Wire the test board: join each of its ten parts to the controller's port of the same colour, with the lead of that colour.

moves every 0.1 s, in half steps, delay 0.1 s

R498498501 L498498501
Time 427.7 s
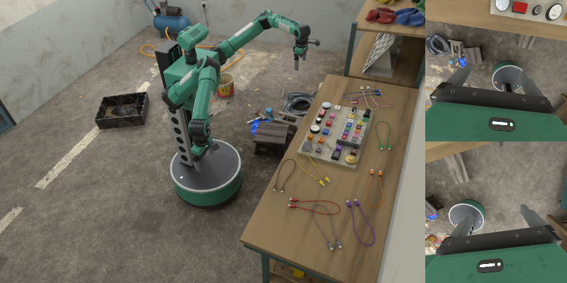C543 R451802535501600500447500415110e463729626 L597798717500600501447501415110e555756800

B502502497
B506507488
B511513476
B517519464
B524525453
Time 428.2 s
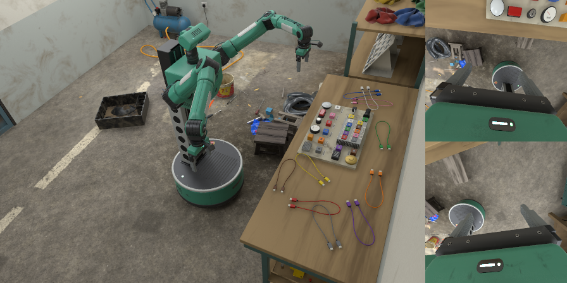C543 R446802535500600500443500418110e463729625 L600798710500600501443501418110e561756796

B529531443
B533535435
B536537428
B539539423
B540541421
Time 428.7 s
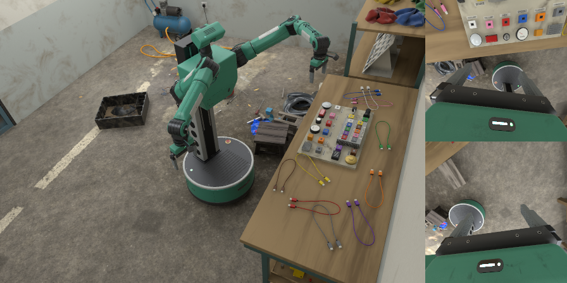C543 R425802539500600499426500433110e462729623 L615798674500600501426500433110e594756769

B540541421
B539540421
B538539425
B535536431
B531532438
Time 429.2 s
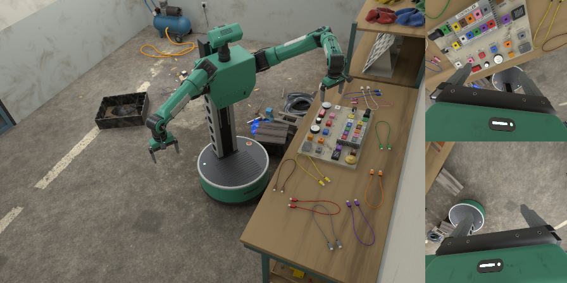C543 R401802550500600499410500457110e460729621 L621798626500600501410501457110e628756722

B526528447
B521523457
B515517468
B509510481
B503504493
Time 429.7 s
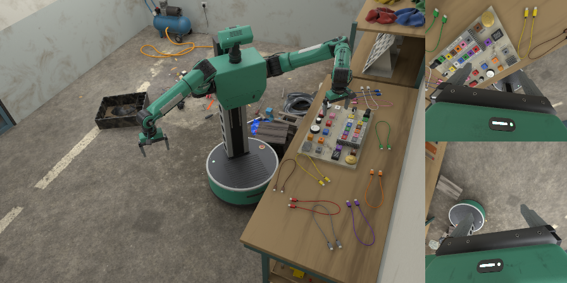C543 R388802560500600499404500472110e458729620 L619798598500600501404500472110e642756689

hold
hold
hold
hold
R500500500
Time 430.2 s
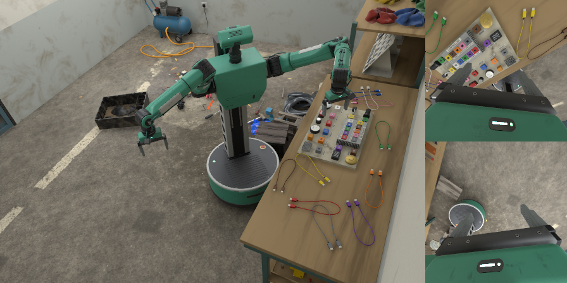C543 R388802560500600499404500473110e458729620 L618798598500600501404501473110e643756687

hold
hold
R497498544 L526514503508472503493
R493498583 L555534503517444507484
R494496603e521466543 L571544506518432509500
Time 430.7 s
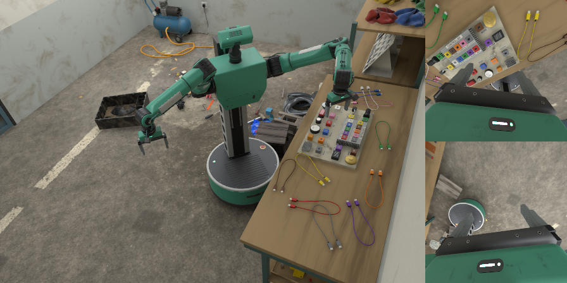C543 R387802566500600500404500473110e459728621 L621800597499600505408501460094e643757686

R495496605e517466545 L574544507514432511492
R494498603e516470543 L575546504510432511500
R491498602e515474541 L576546501510430511491
R492498599e513476540 L578546501508430512500
R493500601e510476540 L578548501506432513492
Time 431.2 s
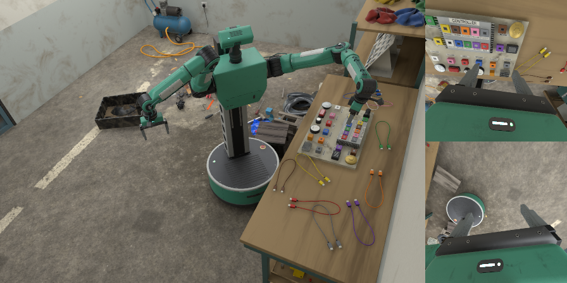C543 R386802592500600499404500473110e464719634 L642813598482598511451501413077e646764686

R491500602e510476540 L579548502502432514500
R491498602e506478541 L579546502502432514491
R491498602e505480542 L580546501500430513500
R491498593e505482538 L580546501498430514492
R493500559 L583546502496430515500
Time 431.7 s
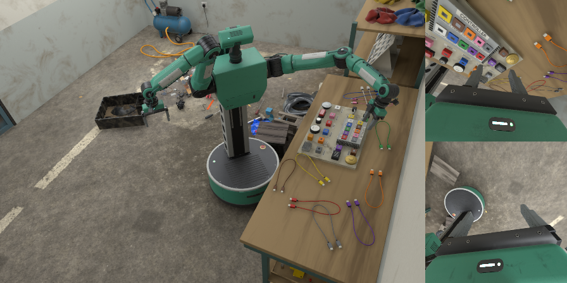C543 R384802619500600499404500473110e465712646 L664826598467594497512501401052e650773688

R497500521 L582546501493432514491
L581548499493432512500e513534518
L582548501492432511492
L581544503489432510500
L580546506485432510495
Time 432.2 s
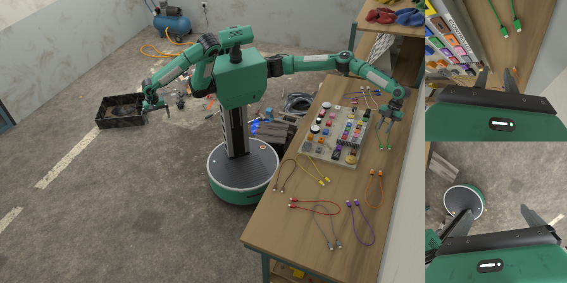C543 R384802623500600500404500473110e466711649 L686840598466589469569501427035e654783693

L567558506479434512500
L550570503473440513500
L527572500468452513500
L509568500465462510500
L499556503469472506500
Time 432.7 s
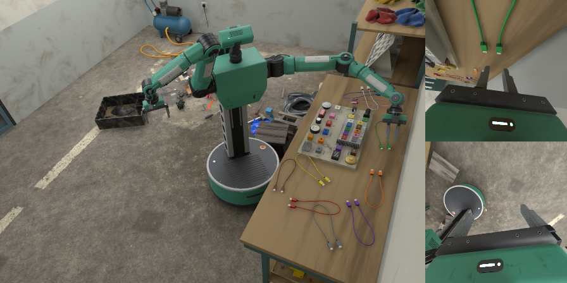C543 R384802624500600500404500473110e466711649 L701857598481575437596501472030e659794707

L496540502478480504500e502540537
L494518501487490502500
L496504502
hold
hold
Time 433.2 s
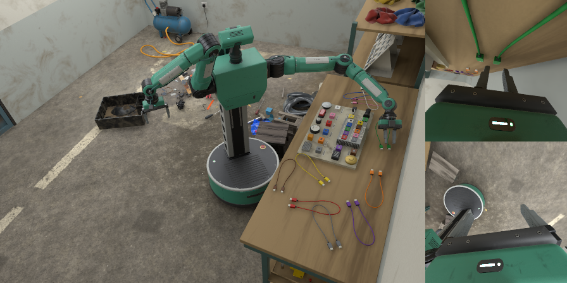C543 R384802624500600500404500473110e466711649 L701865599488565425599500485030e660801716

hold
hold
R495500504 L494496501
L494494501
R495500503
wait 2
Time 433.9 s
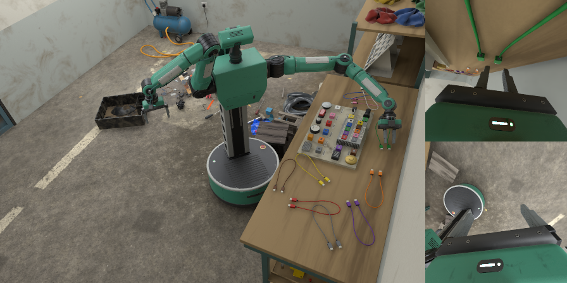C543 R383802624500600500404500473110e465711649 L700864599488565425599500484030e660801716

hold
L497512504500502500500
L498526505500506500500
L498528505500506500500e496528491
L497518504500504500500
L499510503
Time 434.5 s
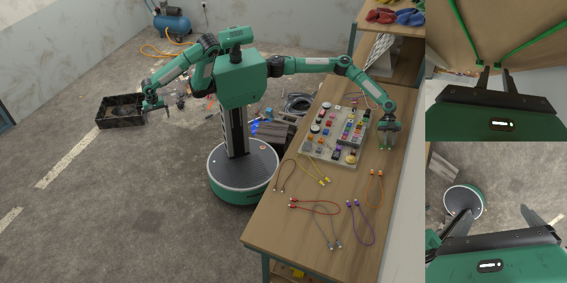C543 R384802624500600500404500473110e465711649 L700869599485565425598500481030e660804715

hold
hold
L498496501500500500470
hold
hold
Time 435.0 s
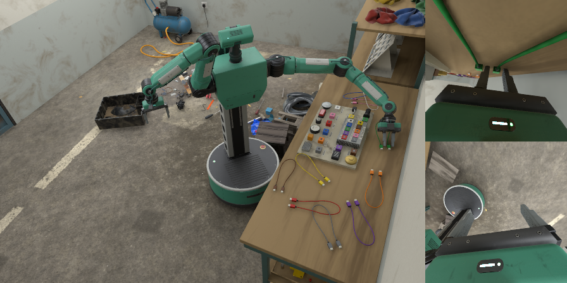C543 R384802624500600500404500473110e465710649 L700871599485565426598501481027e659806715

hold
hold
hold
L498480510499496498500
L500468522499492498500
L501474548
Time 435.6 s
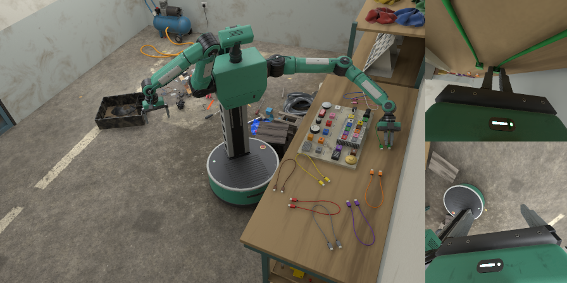C543 R384802624500600500404500473110e465710649 L700869600487565425598500483015e660805716

L501492566500498500500
L500512551
L500524522500500500510
R497500499 L497520504500500500509
hold
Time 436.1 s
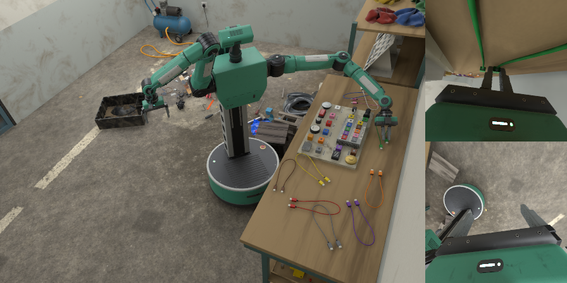C543 R384802624500600500404500473110e465710649 L701870611488565425599500485025e660804727

hold
hold
L498492501
L498488501
L496488502
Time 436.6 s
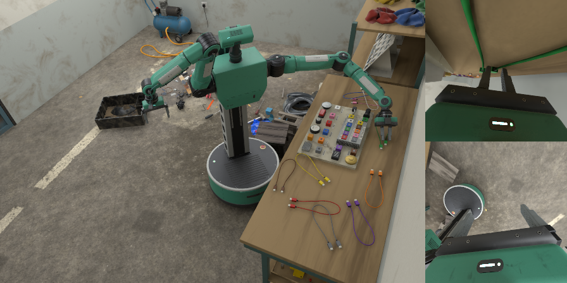C543 R384802624500600500404500473110e465710649 L701870611488565425599500485024e660804727

hold
hold
hold
L498440501500514500503
L496394497500528500506
L493428490498534501500
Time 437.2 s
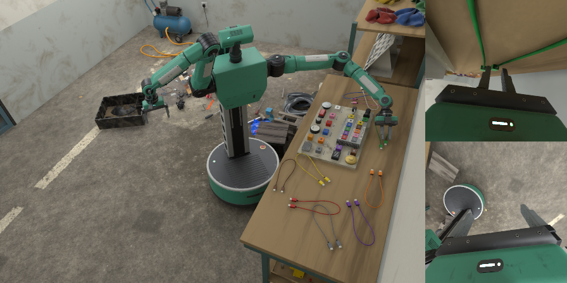C543 R384802624500600500404500473110e465710649 L701865611486565425598500481027e660803727

L487502482498532501500
L490546483496522502500
L495550494495510503500
L497528504
L497506504
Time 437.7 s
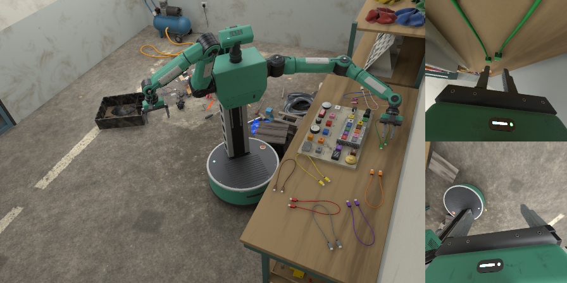C543 R384802623500600500404500473110e465710649 L699864608468563429592501460030e660806717

hold
hold
hold
hold
L499508503
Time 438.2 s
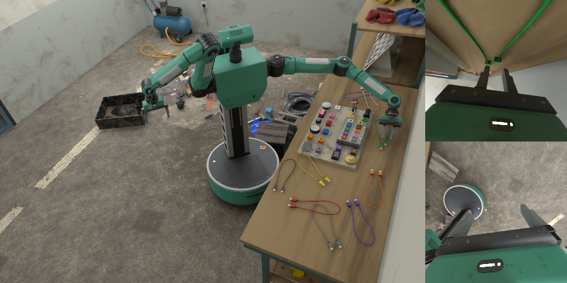C543 R383802624500600500404500473110e465710649 L699865608468562429592501460030e660807717

L499518503500502500500e496522491
L499520503500504500500e496524487
L499516503e497518488
L499504503e498508492
Le498506496
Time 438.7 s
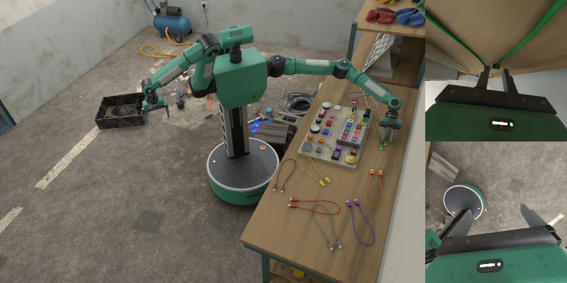C543 R384802624500600500404500473110e465711649 L700869608467562429591501458030e659810716

hold
L498498501502500499485
hold
hold
hold
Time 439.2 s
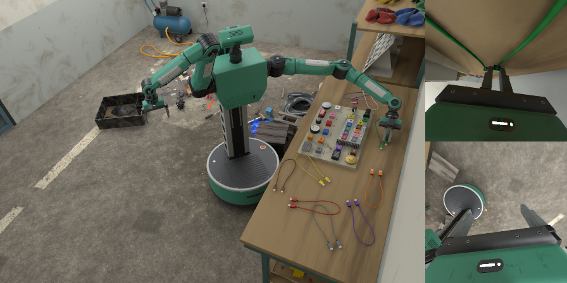C543 R384802624500600500404500473110e465711649 L700870608467563430591501458016e659811715

hold
L496500502
L496504502
L496506502
L498508501e496514495
hold
L498504501500500500500
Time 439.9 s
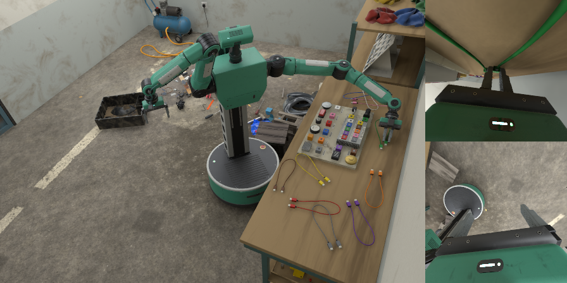C543 R383802624500600500404500473110e465711649 L700871608467563430591501458016e659812715

L498502501500500500492
L498502501500500500492
L498502501502500499492
hold
hold
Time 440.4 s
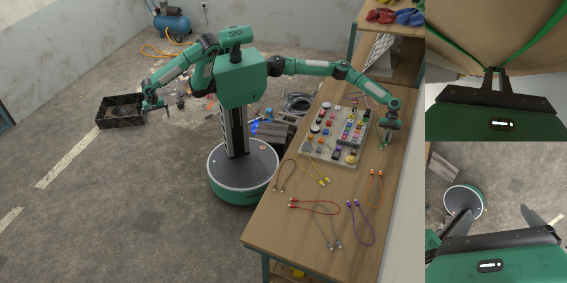C543 R383802624500600500404500473110e465711649 L700871608467563429591501458015e659812715

L496500502500500500500
hold
hold
hold
L496480500509504496500
L496458500520508491500
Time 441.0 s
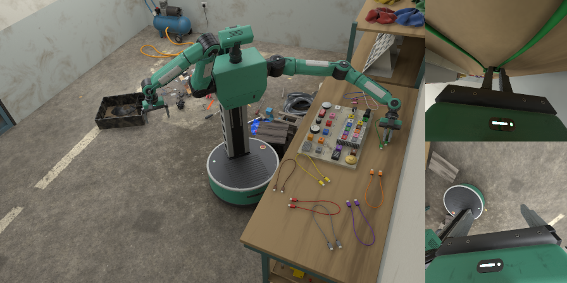C543 R383802624500600500404500473110e465711649 L700871608467563430591501458015e659812716

L495424498532512484500
L493404499542516478500
L484396503548522470500
L473402508549530468500
L459426517545540465500e490446456
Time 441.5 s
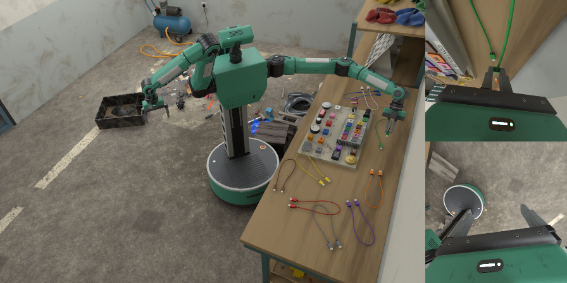C543 R383802624500600500404500473110e465711649 L698850608473588460583500445015e659801708

L443456525539548466500e494458478
L431480531533552467500e499472498
L423494534528556467500e502484513
L422500535524556466500e503490521
L422500535519556465500e504490527
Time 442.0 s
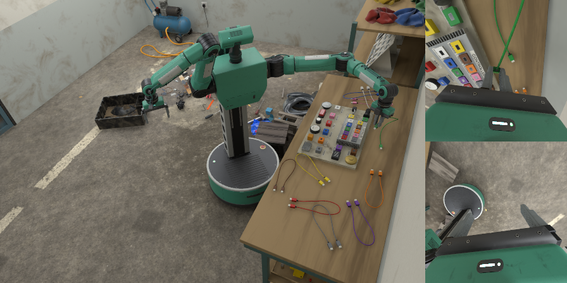C543 R384802624500600500404500473110e465711649 L682842615495600497550500414015e658791705

L422502537513558463500
L424502536511558462500
L424502536508556461500
L426500535503554461500
L428500534497554461500
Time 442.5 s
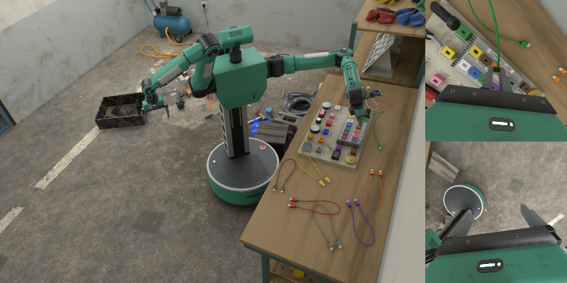C543 R383802624500600500404500473110e465711649 L663843624531595500500500400015e660791715

L431502533494554463500
L440502528493548466500
L453504522491540471500
L473508513492530479500
L489512505492522484500
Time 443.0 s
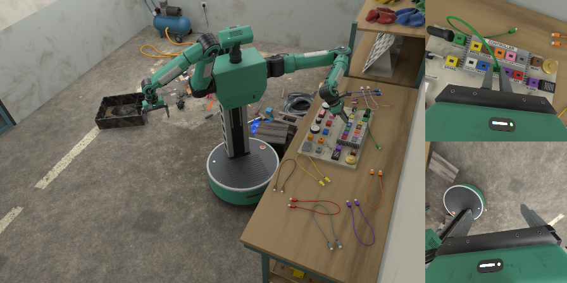C543 R383802624500600500404500473110e465711649 L648844631554581475458500409015e660794727

L496508502496512491500
hold
hold
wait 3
L501498502
hold
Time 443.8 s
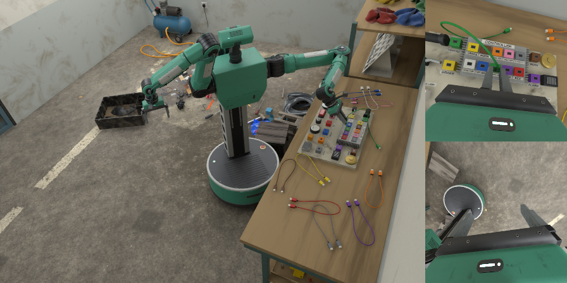C543 R383802624500600500404500473110e465711649 L647845631556577469451501413015e660795730

hold
hold
L496514502
L497528499
L505524496
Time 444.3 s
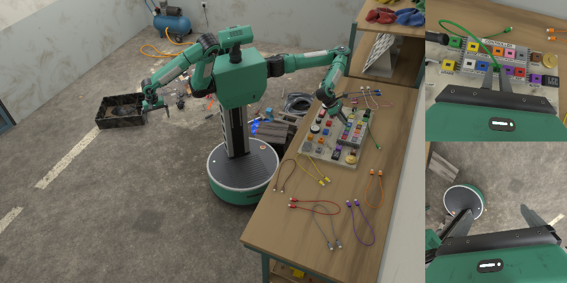C543 R383802624500600500404500473110e465711649 L648848631556577469451501413015e660796730

L514510491
L514500491
L509496496
L504498498
L498500501
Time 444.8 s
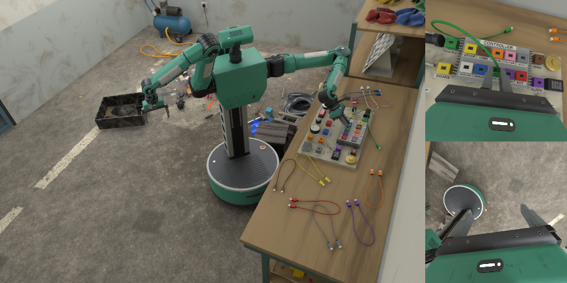C543 R383802624500600500404500473110e465711649 L651850629556577469451501413015e660796730

L496506502e498496492
L496512502e500492496
L498510501e501494497
Le500502496
hold
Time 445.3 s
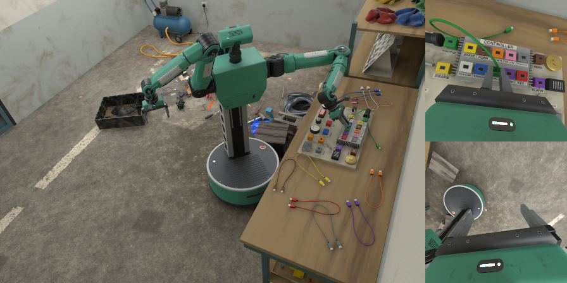C543 R383802624500600500404500473110e465711649 L650851630557576469452500413015e660795729

hold
hold
L498510501
L498516501
L498522501
L500526500
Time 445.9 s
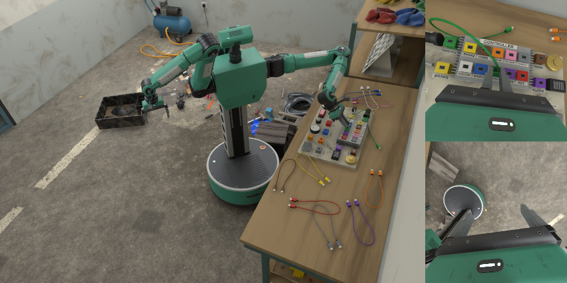C543 R383802624500600500404500473110e466711649 L650852630557576469452501412015e660796729

hold
hold
hold
hold
L499506503
L498500501502500504510
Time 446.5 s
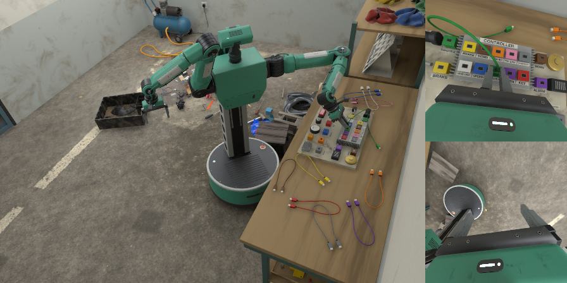C543 R383802624500600500404500473110e466711649 L650853629557576469452501412015e660796729

L498498501502500504509
hold
hold
L497496504
L497494504
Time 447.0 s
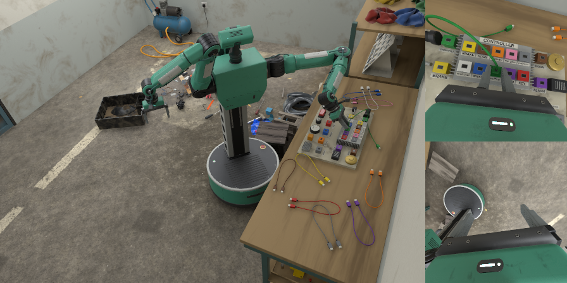C543 R383802624500600500404500473110e466711649 L651853629556577470452501413024e660796729

L495492503
L487484506
L480472509
L476444514
L476418514501504502500
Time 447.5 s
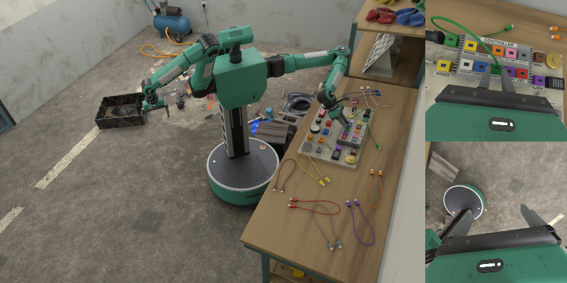C543 R384802624500600500404500473110e465711649 L649850631556577470452501413024e660796729

L485400510509516514500
L503396496517530523503
L539426466522544527500
L575466433524554526500e500476471
L595490415525556524500e501474437
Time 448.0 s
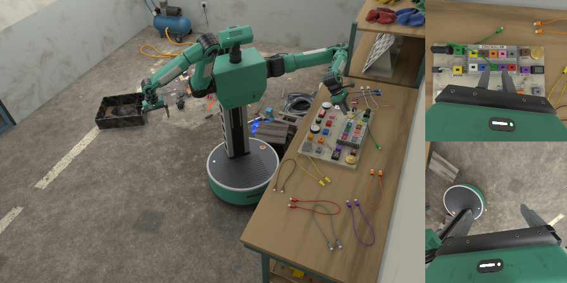C543 R383802624500600500404500473110e465711649 L649828629538587469435501424027e660793733

L597492411525558519500e499474410
L593496416527556514500e493474393
L589496422525552510503e484470374
L579504429525548506500
L572516437523544502500
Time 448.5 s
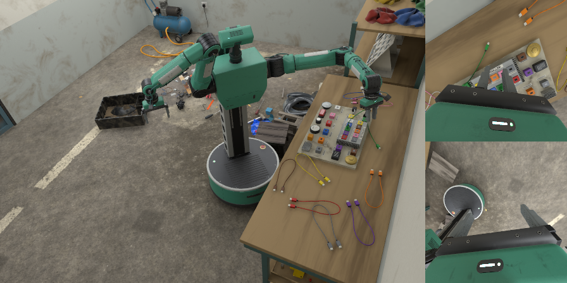C543 R384802624500600500404500473110e465711649 L674826607507598481406500466030e658785710

L562528444522540500500
L541552465520532499500
L519574484514524498500
L508572498510516497500
L502554504505510497500
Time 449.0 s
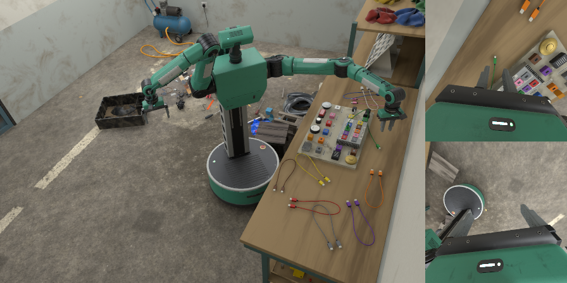C543 R383802624500600500404500473110e465711649 L687837595500600498400500498030e650787682

L497528504504506498500
L496508502
hold
hold
hold
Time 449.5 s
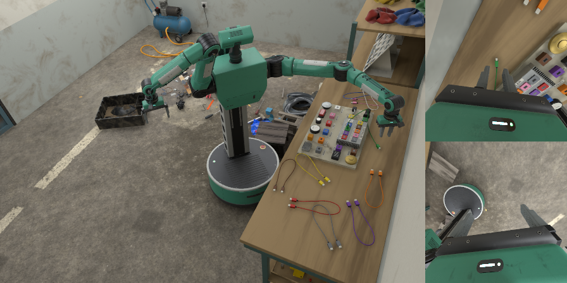C543 R383802624500600500404500473110e465711649 L688845595500600501400500503030e649790680

hold
R498498501 L496496502
R496490502e499490498 L496488502e497486493
R496480502e499478498 L496476502e497474493
R496470502e500468496 L496464502e497468493
R497462504e502464495 L497458504e497464493
R498452501e504460498 L499450503e497458493
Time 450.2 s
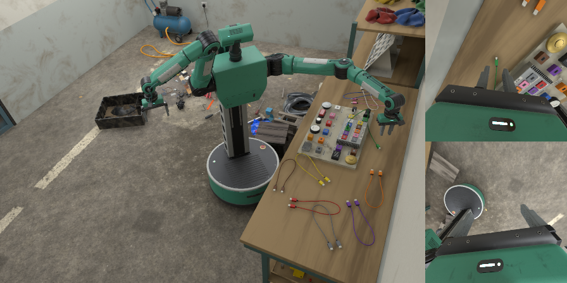C543 R383798624500600500404500473110e465707649 L688841595501600501400500503030e649785680

R498446501e504460500 L498444501e497454493
R496452502e504460498 L496448502e497456493
R496458502e500460496 L496454502e497460493
R496458502e502460495 L496454502e497460493
R496458502e502460495 L498456501e497460493
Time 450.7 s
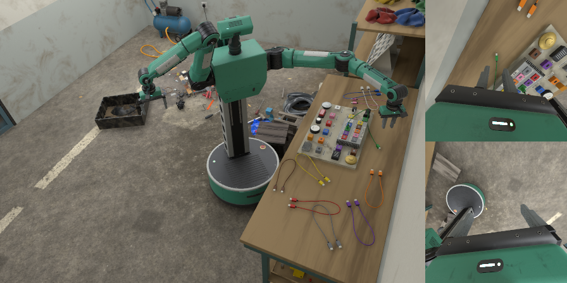C543 R383785624500600500404500473110e466695650 L688828595501600501400501503030e649773680

R497458504e501460497 L498456501e497460493
R499458503e501460497 L497454504e497460493
R498458501e501460497 L496454502e497458493
R496458502e500460496 L496454502e497458493
R496460502e500460496 L496456502e497460493
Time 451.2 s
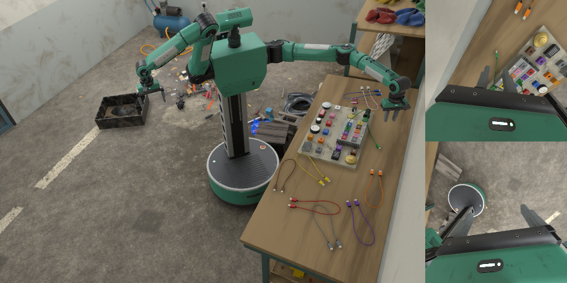C543 R384774624500600500404500473110e466684650 L688817595501600501400500503030e649762680

R496460502e500460496 L496456502e497460493
R496458502e500460496 L497456504e497460493
R496456502e503460496 L496454502e497460493
R496460502e502460495 L497456504e497460493
R496458502e500460496 L496456502e497460493
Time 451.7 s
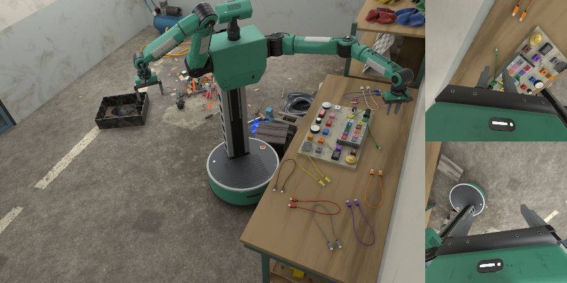C543 R383762624500600500404500473110e466673650 L688805595501600501400500503030e649751680

R498460501e501460497 L496456502e497460493
R498458501e501460497 L496456502e496460491
R497458504e503460496 L496454502e496460491
R497460504e500460496 L496456502e497460493
R496468502e498460492 L497464504e497462493
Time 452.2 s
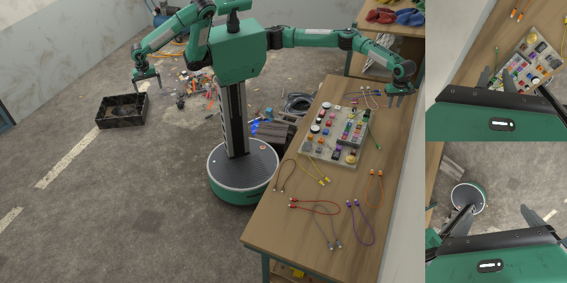C543 R384751624500600500404500473110e466661650 L688794595501600501400500503030e649740680

R496478502e497470493 L499476503e497472493
R496490502e499486494 L496488502
hold
hold
hold
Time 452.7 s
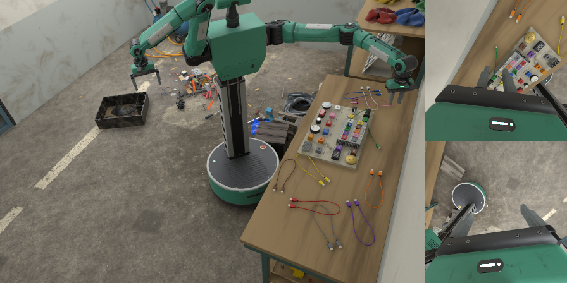C543 R384747624500600500404500473110e465655649 L688790595501600501400501503030e650734680

hold
L494514505504470500500
L491534509509442500500
L491546509510432502500
L491546509508430503500
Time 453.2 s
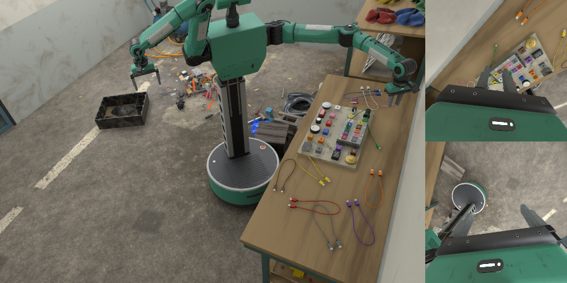C543 R383746624500600500404500473110e465655649 L687794596500600505403501477030e649735679

L491546509508430503500
L488548508507430505500e488524479
L488548508505430506500e491524482
L492548506504430505500e492526484
L493550508505430506500e491530486
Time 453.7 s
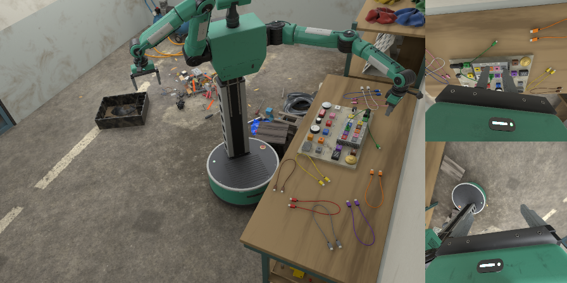C543 R384746624500600500404500473110e465655649 L685808597491599508436501423030e648742676

L493550508503430507500e496534491
L494548505502430508500e496532497
L494548505501430506500e501530502
L495548507501430506500e503526507
L496548506499430507500
